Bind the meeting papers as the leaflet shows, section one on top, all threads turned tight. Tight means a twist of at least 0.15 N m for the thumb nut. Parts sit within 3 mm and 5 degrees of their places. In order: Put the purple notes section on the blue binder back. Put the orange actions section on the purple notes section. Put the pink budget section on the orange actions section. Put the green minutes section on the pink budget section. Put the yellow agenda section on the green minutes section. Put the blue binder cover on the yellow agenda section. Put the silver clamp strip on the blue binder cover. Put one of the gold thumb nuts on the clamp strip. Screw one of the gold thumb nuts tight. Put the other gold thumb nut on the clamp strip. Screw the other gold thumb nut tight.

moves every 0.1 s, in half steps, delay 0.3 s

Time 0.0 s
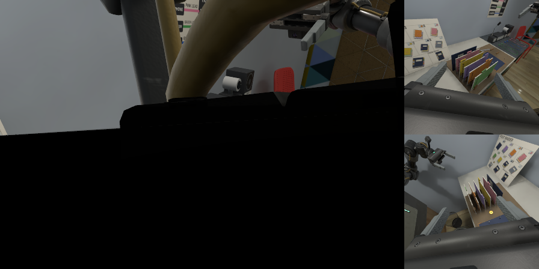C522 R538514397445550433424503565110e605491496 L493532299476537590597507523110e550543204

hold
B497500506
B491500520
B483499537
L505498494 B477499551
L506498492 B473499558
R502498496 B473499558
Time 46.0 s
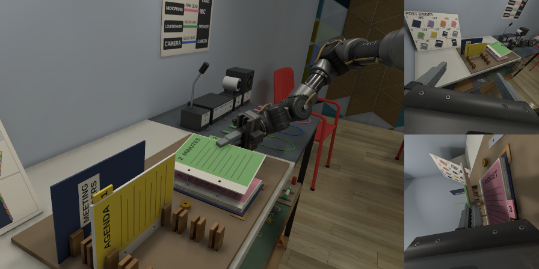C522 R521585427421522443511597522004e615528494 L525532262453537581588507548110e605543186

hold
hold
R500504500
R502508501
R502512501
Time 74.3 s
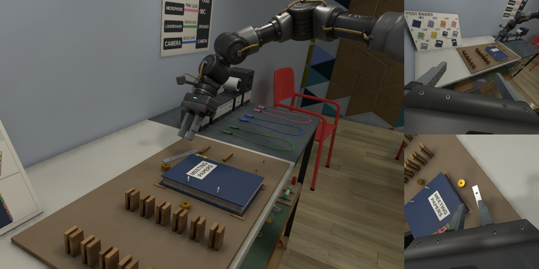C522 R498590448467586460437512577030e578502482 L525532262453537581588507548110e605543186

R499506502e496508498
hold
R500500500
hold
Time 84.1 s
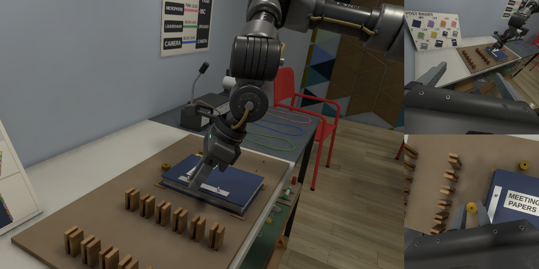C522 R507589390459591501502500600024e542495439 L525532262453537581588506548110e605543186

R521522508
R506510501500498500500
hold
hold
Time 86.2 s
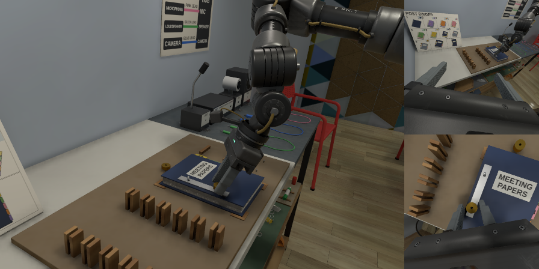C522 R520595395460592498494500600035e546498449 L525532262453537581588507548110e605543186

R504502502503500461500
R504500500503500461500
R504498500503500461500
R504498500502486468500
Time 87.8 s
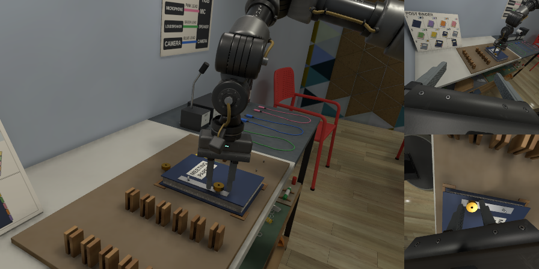C522 R521596395500600500400500499035e543488439 L525532262453537581588507548110e605543186

R500500500500398500500
R502500501500412500465
R502500501500444500500
R502500501500478500500
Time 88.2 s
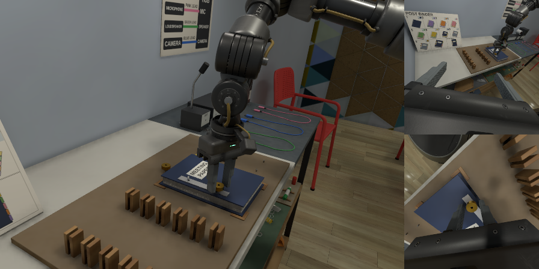C522 R521596395500600500427500432035e543487437 L525532262453537581588507548110e605543186

hold
hold
hold
hold
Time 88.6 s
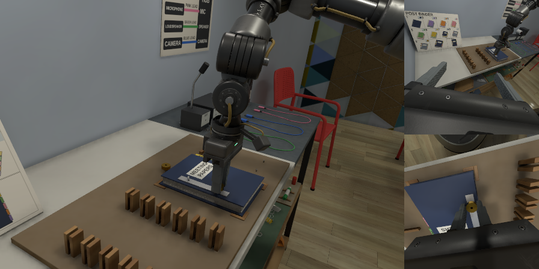C522 R521596395499600500454500411024e543486436 L525532262453537581588507548110e605543186

hold
R501500503500544500500
R501500503500588500500
R501500503500610500500
R501500503500612500500
R501500503500612500500e501516512
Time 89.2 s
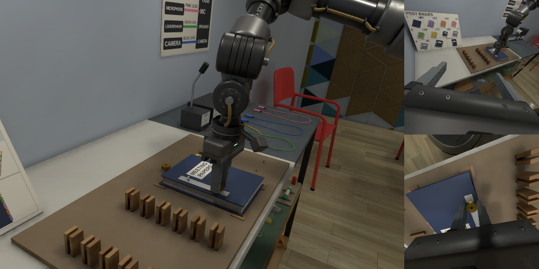C522 R521596395499600500437500422024e543486437 L525532262453537581588507548110e605543186

R501500503500614500500
R501500503500614500500
R501500503500612500500
R503500504500612500500e502514510
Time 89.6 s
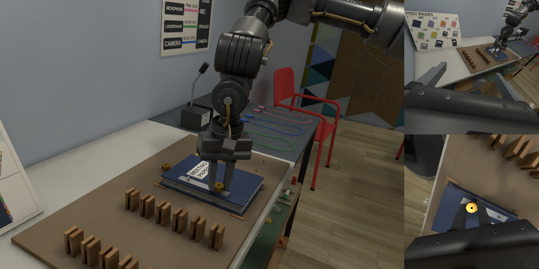C522 R521596395500600500400500490024e543490439 L525532262453537581588507548110e605543186

R503500504500612500500
R504500502502614501500
R504500502502612501500
R504500502500612500500
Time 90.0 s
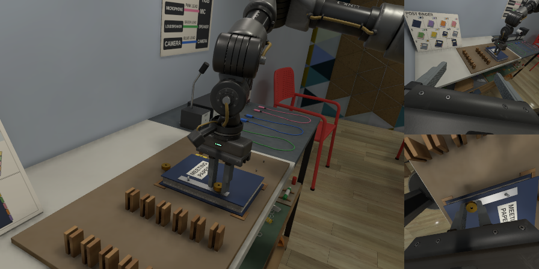C522 R521596395500600500424500565024e543494442 L525532262453537581588507548110e605543186

R504500502500612500500e502512505
R504500502500612500500
R504500502500612500500
R504500502500612500500
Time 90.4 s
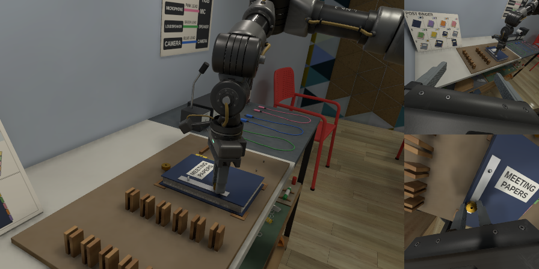C522 R521596395500600500494500600024e544498444 L525532262453537581588506548110e605543186

R504500502500612500500e500504500
R503500499500614500500e498494495
R503500499500612500500
R503500499500612500500e501510507
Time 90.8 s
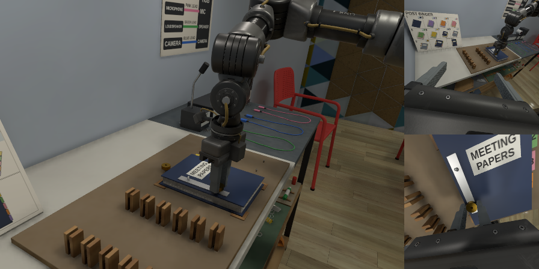C522 R521596395500600500568500574024e544501445 L525532262454537581588507548110e604544186

R503500499498612499500e501496503
R503500499500612500500e499492497
R502500501500612500500
R502500501500610500500e502508505
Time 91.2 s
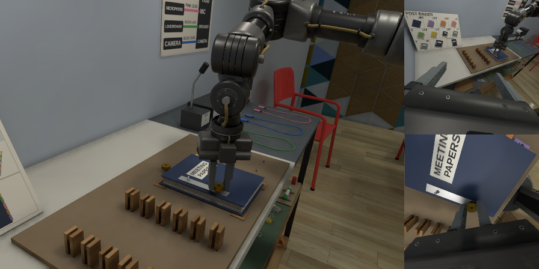C522 R521596395500600500600500502024e544502445 L525532262454537581588507548110e605543186

R502500501500612500500e500494500
R500500500500610500500
R500500500500604500510e500506500
R500500500500572500500
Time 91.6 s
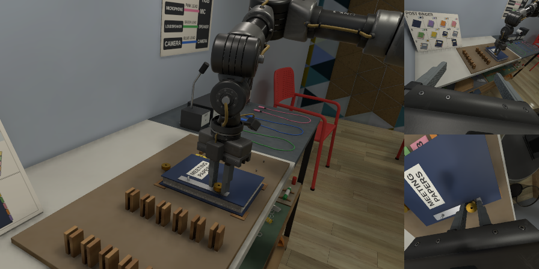C522 R521596395500600500571500429024e544502445 L525532262453537581588506548110e605543186

R500500500500532500500
R500500500500510500500
hold
hold
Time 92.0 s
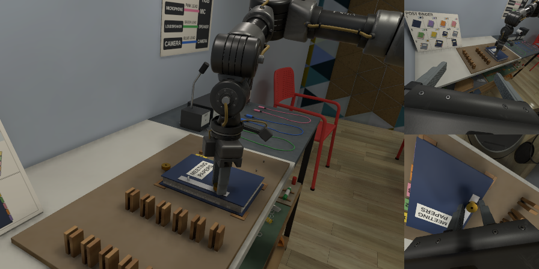C522 R521596395500600500517500401034e544502445 L525532262453537581588507548110e605543186

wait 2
R500500500500456500500
R500500500500410500500
R500500500500390500500e499480497
R502500501500388500500
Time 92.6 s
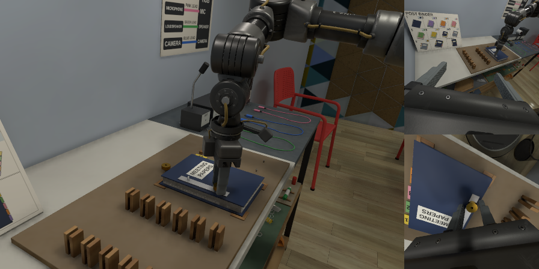C522 R521596395500600500515500401034e544502445 L525532262453537581588507548110e605543186

R500498500500388500500
R500500500500390500500e499482493
R500500500500390500500
R502500501500388500500
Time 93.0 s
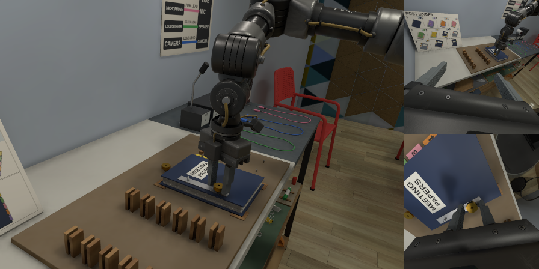C522 R521596395500600500576500435034e544499444 L525532262453537581588507548110e605543186

R500498500500388500500e498478490
R500498500500388500500
R500500500501390498500
R502500501501390498500
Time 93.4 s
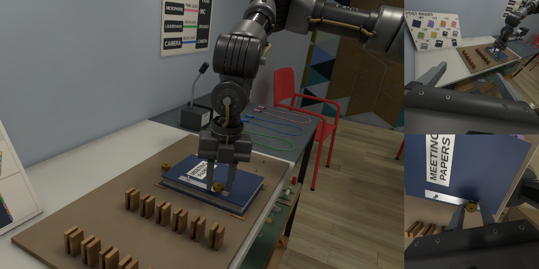C522 R521596395500600500600500509034e544496443 L525532262453537581588507548110e605543186

R500500500500390500500e499480488
R500500500498388499500
R500500500500388500500
R500500500500390500500e501494498
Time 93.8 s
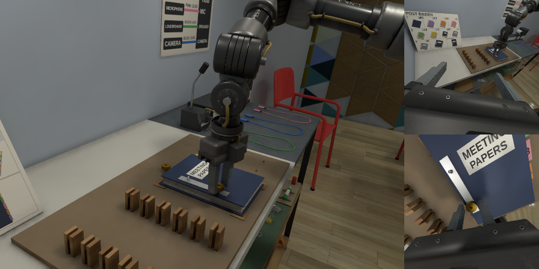C522 R521596395501600500570499571034e543492440 L525532262453537581588507548110e605543186

R500500500500390500500
R499498502500390500500
R499498502500390500500e500506504
R502500501499388497500
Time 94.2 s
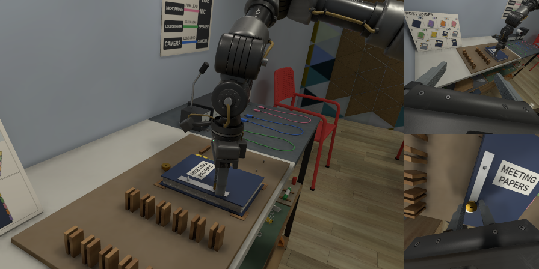C522 R521596395500600500487500599034e543489438 L525532262453537581588507548110e605543186

R502502501499390497500
R500500500500388500500e501502503
R500498500500388500500
R500500500500390500500
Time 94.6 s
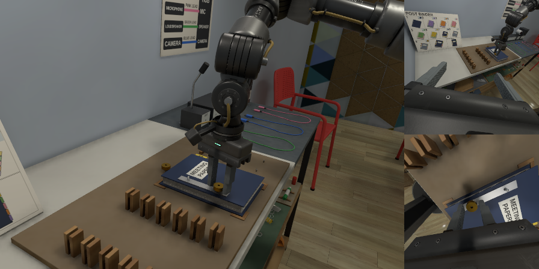C522 R521596395500600500420500560034e543489439 L525532262453537581588507548110e605543186

R500500500500388500500e500500500
R500500500500390500500
R500500500500388500500
R500500500500394500466
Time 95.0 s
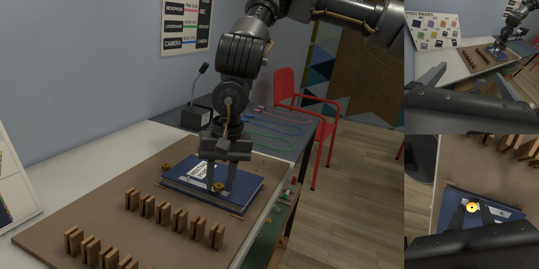C522 R521596395500600500401500484034e543488438 L525532262453537581588507548110e605543186

R500500500501430498500
R502500501501468498500
hold
hold
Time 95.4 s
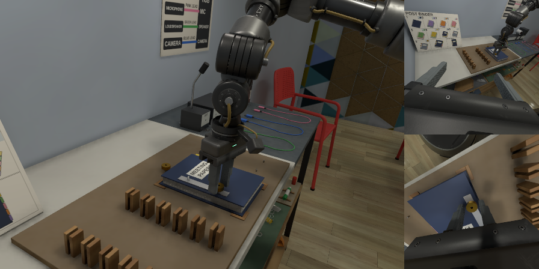C522 R521596395499600500442499419034e543487438 L525532262453537581588507548110e605543186

hold
R501500503500500500500
hold
hold
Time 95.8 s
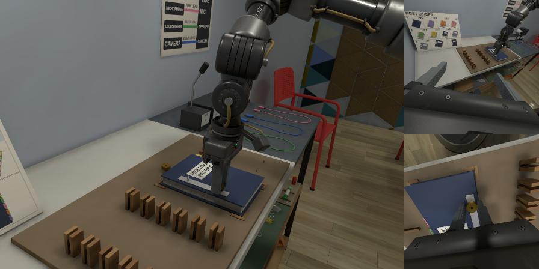C522 R521596395500600500454500411025e543487437 L525532262453537581588507548110e605543186

hold
R501500503500544500500
R501500503500590500500
R501500503500610500500
R501500503500610500500
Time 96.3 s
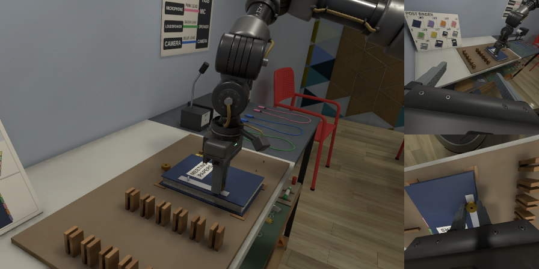C522 R521596395500600500451500413024e543487437 L525532262453537581588507548110e605543186

R501500503500612500500
R501500503502612501500
R501500503502612501500e500516509
R501500503499612502500
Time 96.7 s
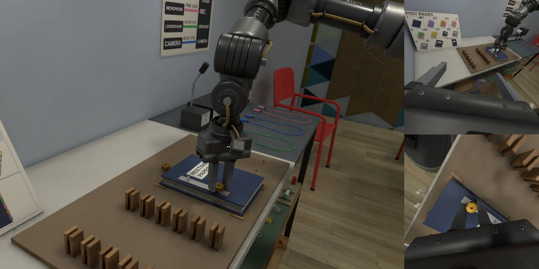C522 R521596395500600500404500471024e543491440 L525532262453537581588506548110e605543186

R501500503499614502500
R503500504502612501500e501516507
R504500502503614499500
R504500502500612500500
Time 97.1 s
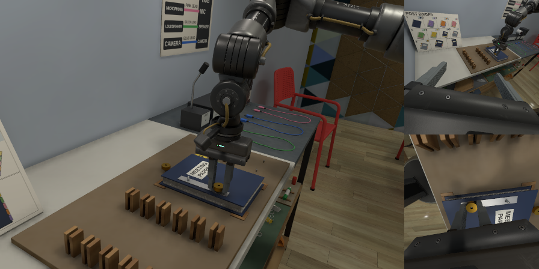C522 R521596395500600499413500548024e543495442 L525532262453537581588507548110e605543186

R504500502500612500500e501514503
R504500502500610500500
R504500502500612500500
R504500502501612498500
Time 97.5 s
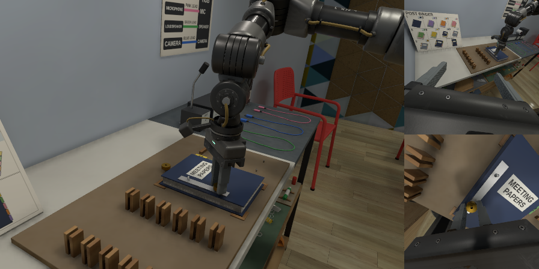C522 R521596395500600500475500597024e544499444 L525533262454537581588506548110e605543186

R504500502500612500500e500502500
R502500501500612500500e499492497
R502500501500612500500
R502500501500612500500e500506500
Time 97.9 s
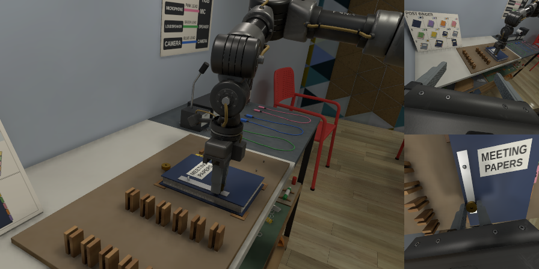C522 R521596395500600500552500586024e544502445 L525532262453537581588507548110e605543186

R502500501500610500500e499492497
R502500501500612500500
R502500501500612500500e501508503
R502500501500612500500e501500503
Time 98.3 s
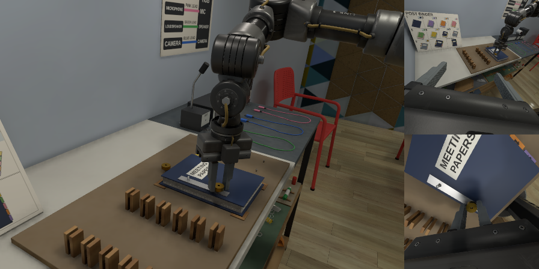C522 R521596395500600500598500522024e544502445 L525532262453537581588507548110e605543186

R502500501500612500500e500492500
R502500501500612500500
R502500501500610500500
R502500501500604500510e501512503
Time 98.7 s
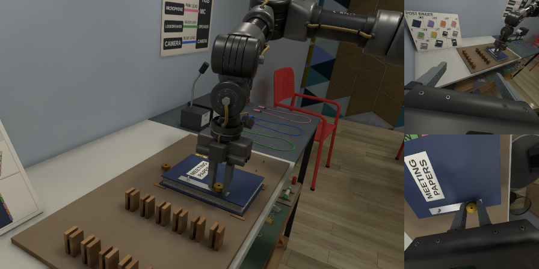C522 R521596395500600500583500445024e544502445 L525532262453537581588506548110e605543186

R502500501500570500500
R502500501500534500500
hold
hold
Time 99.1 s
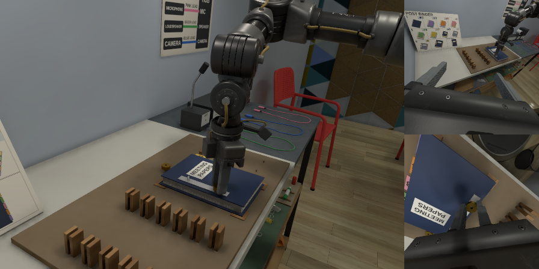C522 R521596395500600500523500403024e544503446 L525532262453537581588507548110e605543186

R498498499500500500500
hold
hold
hold
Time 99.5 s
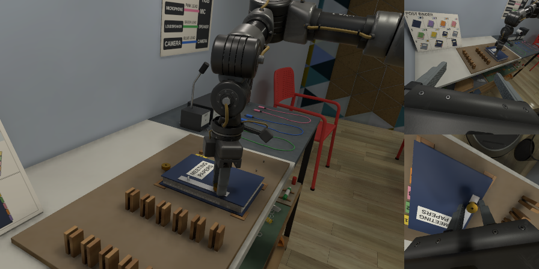C522 R521596395500600500515500401034e544504446 L525532262453537581588507548110e605543186

hold
R500500500500456500500
R500500500500410500500
R502500501500390500500e499482493
R502500501500390500500
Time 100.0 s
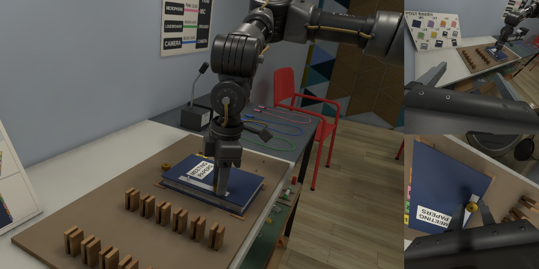C522 R521596395500600500518500402034e544503446 L525532262453537581588507548110e605543186

R500500500500390500500
R500500500500390500500e498482495
R500500500500388500500
R500498500500390500500
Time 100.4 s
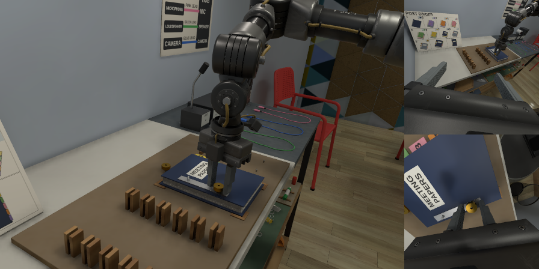C522 R521596395500600500582500443034e544501445 L525532262453537581588507548110e605544186

R502500501501390498500e498480490
R500500500501388498500
R499500502500388500500
R500500500498390499500e500480491
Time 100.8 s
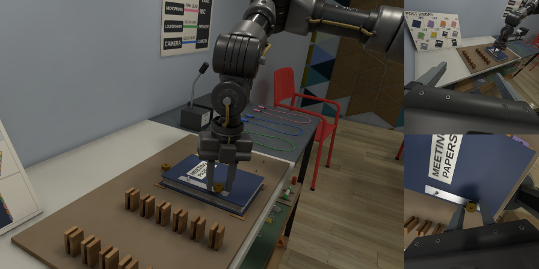C522 R521596395500600500598500519034e544497443 L525532262453537581588507548110e605543186

R502500501500390500500
R500498500500390500500
R500500500500388500500
R497500501500388500500e499480488
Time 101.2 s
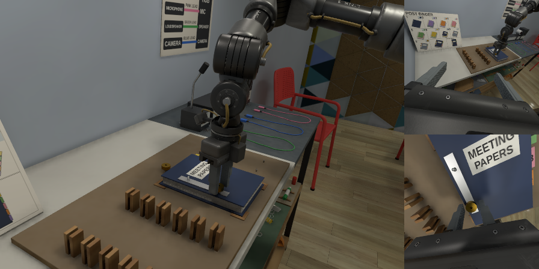C522 R521596395501600500555500584034e543493441 L525532262453537581588507548110e605543186

R500500500500388500500e499490493
R500498500500388500500
R502500501500390500500
R499500502500388500500e501502503
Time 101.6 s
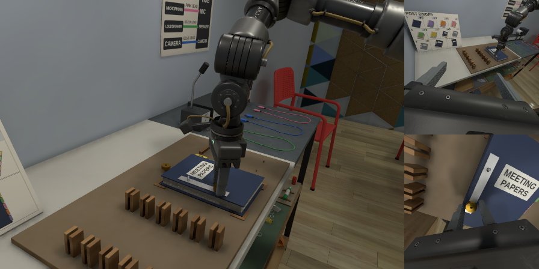C522 R521596395500600500477500597034e543489439 L525532262453537581588507548110e605543186

R500500500499388497500e501508507
R500500500499388497500
R500500500500388500500e500500500
R500500500500390500500e500504504
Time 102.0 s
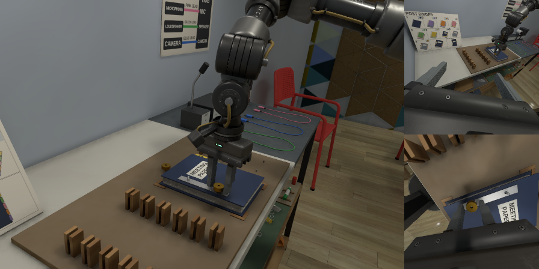C522 R521596395500600500414500552034e543488438 L525532262453537581588507548110e605543186

R502500501500390500500
R499500502500390500500
R500500500500388500500
R500498500500394500466
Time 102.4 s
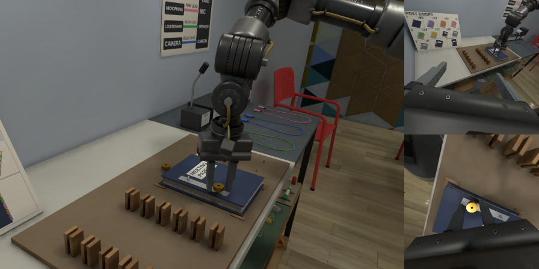C522 R521596395500600500403500474034e543489439 L525532262453537581588507548110e605543186

R500500500501430498500
R502500501501468498500
R500500500500490500500
hold
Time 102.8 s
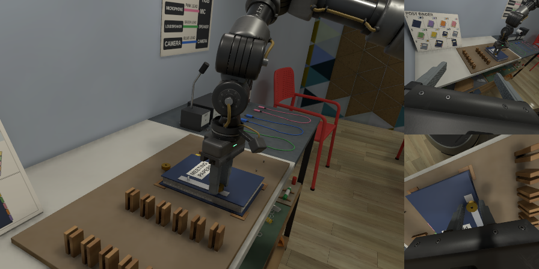C522 R521596395500600500447500415034e543487437 L525532262453537581588507548110e605543186

hold
hold
hold
R502500501500546500500
R502500501500590500500e502508510
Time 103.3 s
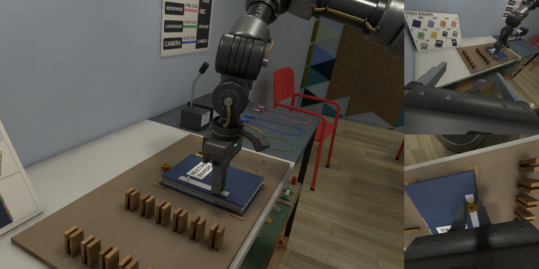C522 R521596395500600500455500411024e543486436 L525532262453537581588507548110e605543186

R502500501500610500500
R502500501500610500500
R502500501500612500500
R502500501499612502500
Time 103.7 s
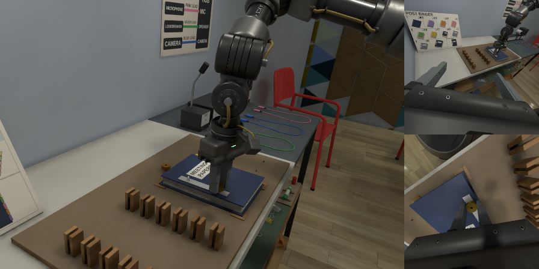C522 R521596395500600500423500436024e543487437 L525532262453537581588506548110e605543186

R502500501499612502500e502514510
R502500501500610500500
R502500501500612500500
R502500501500612500500
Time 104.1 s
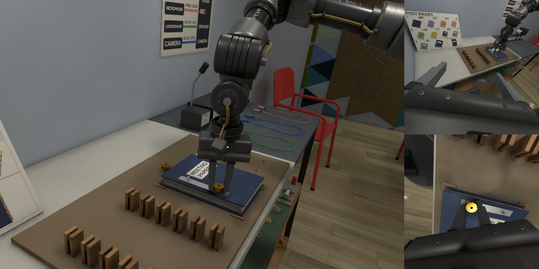C522 R521596395500600500401500511024e543491440 L525532262453537581588507548110e605543186

R502500501500610500500
R502500501500610500500
R502500501500612500500e500516504
R502500501500612500500
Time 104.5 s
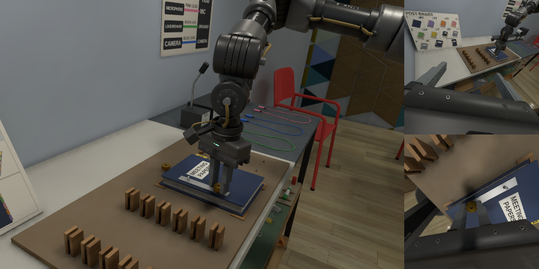C522 R521596395500600500439500579024e544495442 L525532262453537581588507548110e605543186

R502500501500610500500
R502500501500610500500
R502500501500612500500e501514503
R502500501500612500500
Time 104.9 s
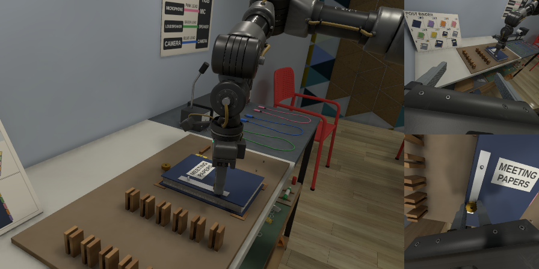C522 R521596395500600500514500599024e544499444 L525532262453537581588507548110e605543186

R502500501500610500500e500496500
R502500501500610500500
R502500501500612500500e501502503
R502500501500612500500e500496500
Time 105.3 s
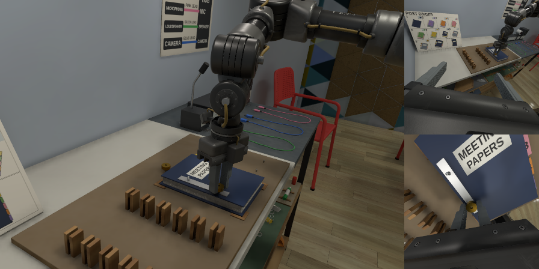C522 R521596395500600500582500558024e544502445 L525532262453537581588506548110e605543186

R502500501500610500500e499490493
R502500501500610500500
R502500501500612500500
R502500501500612500500e498496495
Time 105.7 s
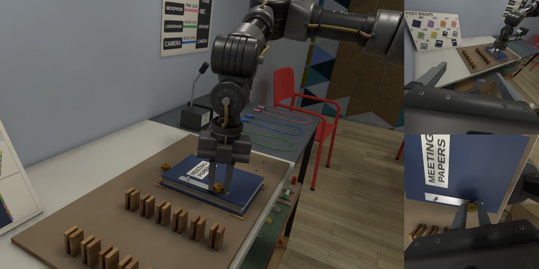C522 R521596395500600499598500482024e544502445 L525532262453537581588507548110e605543186

R502500501500612500500
R502500501500606500510e499500497
R502500501500572500500
R502500501500532500500
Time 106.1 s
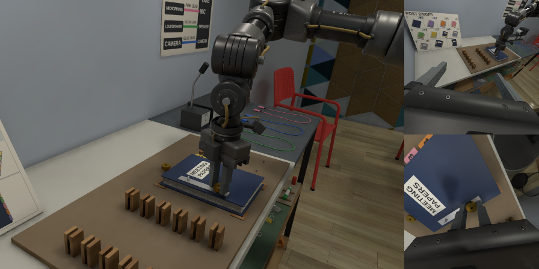C522 R521596395500600499556500417024e544502445 L525532262453537581588507548110e605543186

R502500501500510500500
hold
hold
hold
